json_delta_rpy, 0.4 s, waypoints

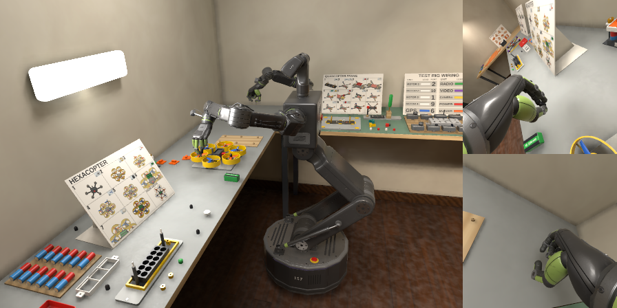R 399 -392 1010, 1 0 -100, 94 -34 1, 11, tips 17 29 106, 18 65 108, 6 44 74, -10 40 66, -21 39 59. L 460 378 969, 1 7 -100, -16 -98 -7, 5, tips 15 -36 124, 24 -54 125, 6 -57 125, -10 -43 56, -22 -41 51. Base. Camera -224 1730 1590, 33 -86 -39, -94 -33 -8

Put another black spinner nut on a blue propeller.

{"right": {"position": {"x": 0.0, "y": -0.5, "z": -0.1}, "rotation": {"roll": 0.0, "pitch": -0.1, "yaw": 0.0}, "thumb": {"thumb_x": 0.0, "thumb_y": -0.2, "thumb_z": 0.0}, "index": {"index_x": -0.6, "index_y": -0.5, "index_z": -0.1}, "middle": {"middle_x": -0.1, "middle_y": 0.0, "middle_z": -0.6}, "ring": {"ring_x": 0.0, "ring_y": 0.0, "ring_z": -0.3}, "little": {"little_x": 0.2, "little_y": 0.0, "little_z": 0.1}}, "left": {"position": {"x": 3.4, "y": -97.1, "z": -13.8}, "rotation": {"roll": -0.4, "pitch": -0.1, "yaw": 0.0}, "grip": 0.00, "thumb": {"thumb_x": 0.2, "thumb_y": -8.2, "thumb_z": -2.5}, "index": {"index_x": -0.9, "index_y": 3.0, "index_z": -1.2}, "middle": {"middle_x": -0.2, "middle_y": 5.7, "middle_z": -2.7}, "ring": {"ring_x": -0.2, "ring_y": 0.6, "ring_z": 0.2}, "little": {"little_x": 0.6, "little_y": 0.0, "little_z": 0.8}}}
